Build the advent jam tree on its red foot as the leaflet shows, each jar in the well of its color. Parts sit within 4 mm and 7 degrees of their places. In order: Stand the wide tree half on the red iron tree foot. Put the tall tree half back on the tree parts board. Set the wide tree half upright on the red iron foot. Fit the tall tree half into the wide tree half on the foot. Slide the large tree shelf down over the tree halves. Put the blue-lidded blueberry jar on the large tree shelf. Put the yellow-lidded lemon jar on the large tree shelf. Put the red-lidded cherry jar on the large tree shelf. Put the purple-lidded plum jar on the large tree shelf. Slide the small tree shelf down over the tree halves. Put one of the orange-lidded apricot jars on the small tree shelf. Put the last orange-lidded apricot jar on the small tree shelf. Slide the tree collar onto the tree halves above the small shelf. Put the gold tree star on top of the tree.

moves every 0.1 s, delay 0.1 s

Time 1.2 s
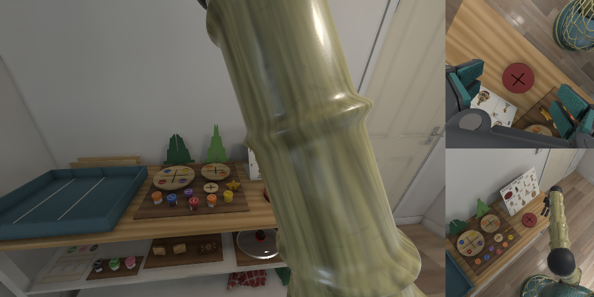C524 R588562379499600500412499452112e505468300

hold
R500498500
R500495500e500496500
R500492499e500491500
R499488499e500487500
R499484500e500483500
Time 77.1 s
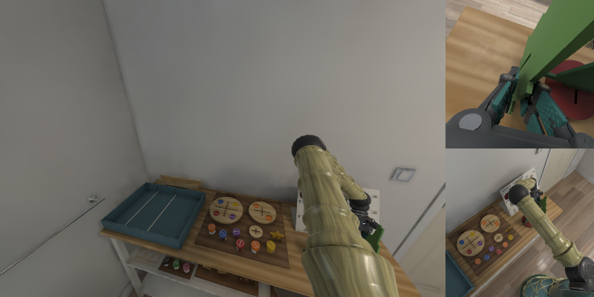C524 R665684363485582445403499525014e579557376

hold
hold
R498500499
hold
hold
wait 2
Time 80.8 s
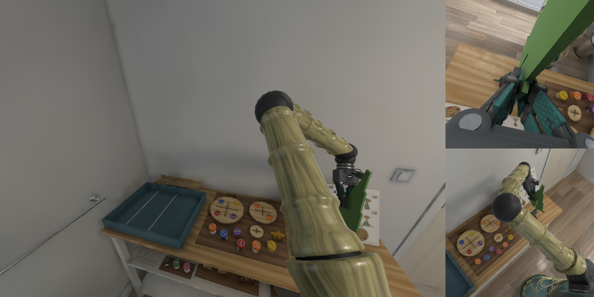C524 R633621372485582444403499525005e540518367

R494497497e503501501
Re506503502
hold
hold
R504503501500500501500
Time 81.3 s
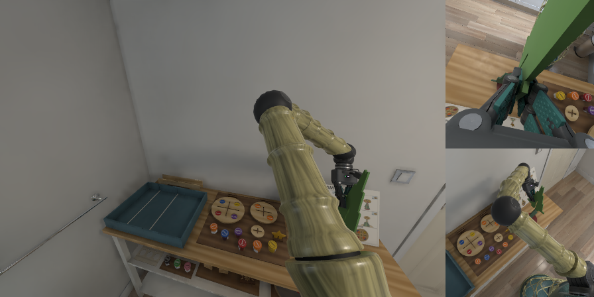C524 R634619373486582445403500524005e542518369

R501502501
R498500500
R496503499
R496508499
R498516499
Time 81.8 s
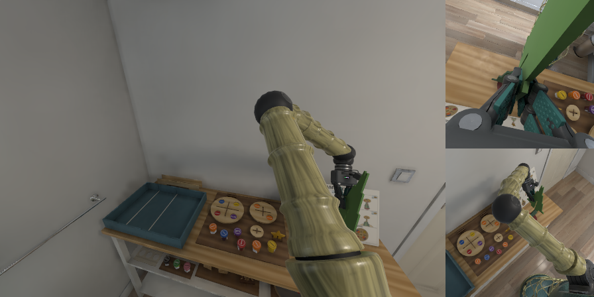C524 R633622373485582445403499524005e541518368

R500523500e506516509
R502535501e506517509
R502546500e509518509
R499547498e510519509
R498553496e509518508
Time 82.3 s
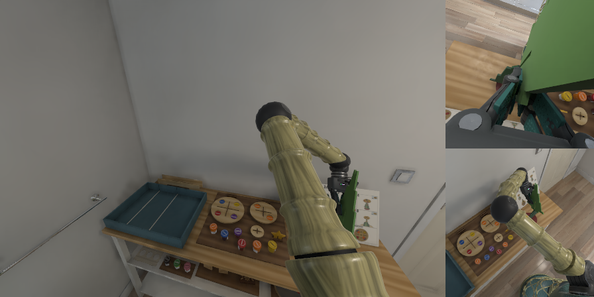C524 R634634375485580442403499525005e545527373

R500549496504500500500e508518508
R502502503500500500500
hold
hold
R499503496
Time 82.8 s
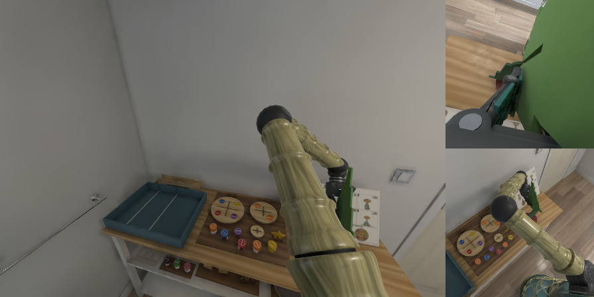C524 R634639375485581443403500525005e546530374

hold
hold
R500503499
R500501498
hold
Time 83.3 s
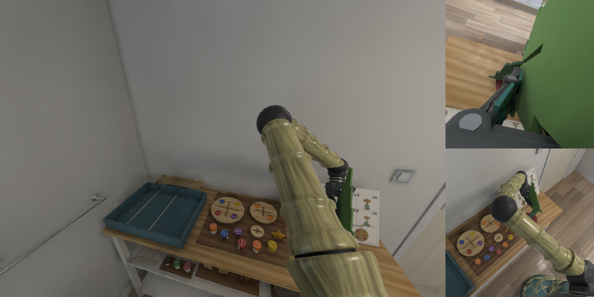C524 R634639375485581443403499525005e546530374

R500500498
R500499499
R500497499
R500493500
R500487501
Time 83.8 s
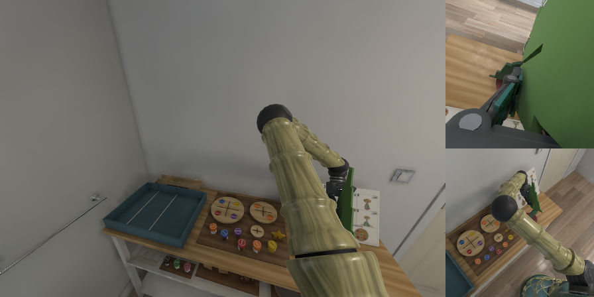C524 R634639375485581444403499525005e545529374

R503484501
R507484499
R517488496e511500500
R527495493501500500500e520501501
R534508490505500499500e528501500
